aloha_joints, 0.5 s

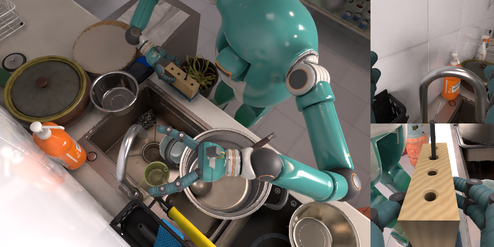R joints 34 69 -35 113 134 -69 4, 298 -139 297, -37 85 -37, 92 38 -4, 38, tips 0 -26 145, 12 29 146, -12 29 146. L joints 47 79 -1 112 -96 35 -84, 577 260 651, 82 -57 -7, -57 -82 -3, 126, tips 0 75 145, 12 -74 147, -12 -74 147. Torso joints 458. Base. Camera 640 433 1228, -25 -34 -91, -85 52 4
[0.814, 1.370, -0.013, 1.959, -1.671, 0.607, -1.463, 1.00, 0.000, 0.075, 0.145, 0.012, -0.074, 0.147, -0.012, -0.074, 0.147, 0.592, 1.199, -0.604, 1.967, 2.346, -1.211, 0.077, 0.30, 0.000, -0.026, 0.145, 0.012, 0.029, 0.146, -0.012, 0.029, 0.146, 0.458, 0.000, 0.000, 0.000]

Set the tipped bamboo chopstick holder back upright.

[0.812, 1.370, -0.012, 1.959, -1.671, 0.607, -1.464, 1.00, 0.000, 0.075, 0.145, 0.012, -0.074, 0.147, -0.012, -0.074, 0.147, 0.571, 1.167, -0.616, 1.928, 2.337, -1.222, 0.032, 0.18, 0.000, 0.004, 0.131, 0.012, 0.002, 0.136, -0.012, 0.002, 0.138, 0.458, 0.000, 0.000, 0.000]
